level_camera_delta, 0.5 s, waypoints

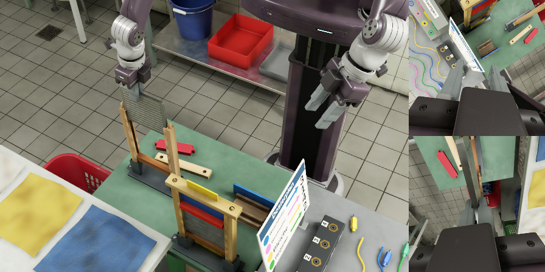R -232 904 939, -8 100 5, -53 0 -85, 10. L 210 753 701, -44 90 -7, -28 -7 96, 43. Base. Camera 1305, -4 76 65, 100 5 0

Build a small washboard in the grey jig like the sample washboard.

R500600499500500500491 L499500499 B500500500
